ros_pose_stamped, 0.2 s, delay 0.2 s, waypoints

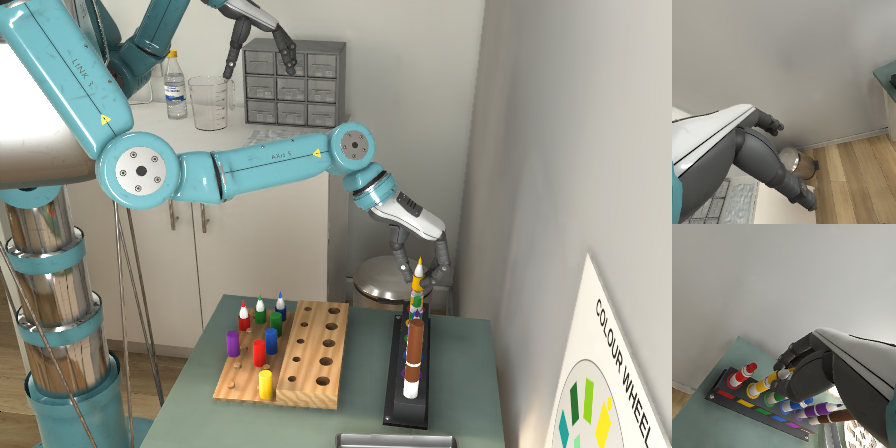R 534 -354 124, 3 -2 -100, 79 -61 4, 9, tips 15 36 124, 24 61 125, 6 60 125. L 403 71 340, 0 0 -100, -100 0 0, 96, tips 15 12 123, 21 -106 124, 4 -106 125. Base. Camera 135 -1096 630, 30 84 -45, 94 -33 2
right_pose: {position: {x: 0.5339, y: -0.3541, z: 0.1243}, orientation: {x: 0.897, y: 0.441, z: 0.012, w: 0.016}}
right_gripper: {position: 0.0095}
right_thumb: {thumb_x: 0.0146, thumb_y: 0.0361, thumb_z: 0.1238}
right_index: {index_x: 0.0236, index_y: 0.0611, index_z: 0.1248}
right_middle: {middle_x: 0.0063, middle_y: 0.0600, middle_z: 0.1245}
left_pose: {position: {x: 0.4034, y: 0.0707, z: 0.3400}, orientation: {x: 0.707, y: -0.707, z: 0.000, w: 0.000}}
left_gripper: {position: 0.0960}
left_thumb: {thumb_x: 0.0152, thumb_y: 0.0120, thumb_z: 0.1231}
left_index: {index_x: 0.0212, index_y: -0.1057, index_z: 0.1242}
left_middle: {middle_x: 0.0041, middle_y: -0.1062, middle_z: 0.1253}
base: {forward: 0.0000, left: 0.0000, turn_left: 0.000}

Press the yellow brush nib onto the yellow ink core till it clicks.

right_pose: {position: {x: 0.5331, y: -0.3539, z: 0.1106}, orientation: {x: 0.897, y: 0.441, z: 0.012, w: 0.015}}
right_gripper: {position: 0.0000}
right_thumb: {thumb_x: 0.0169, thumb_y: 0.0530, thumb_z: 0.1176}
right_index: {index_x: 0.0220, index_y: 0.0526, index_z: 0.1223}
right_middle: {middle_x: 0.0056, middle_y: 0.0525, middle_z: 0.1214}
left_pose: {position: {x: 0.4034, y: 0.0706, z: 0.3400}, orientation: {x: 0.707, y: -0.707, z: 0.000, w: 0.000}}
base: {forward: -0.0003, left: -0.0005, turn_left: -0.001}
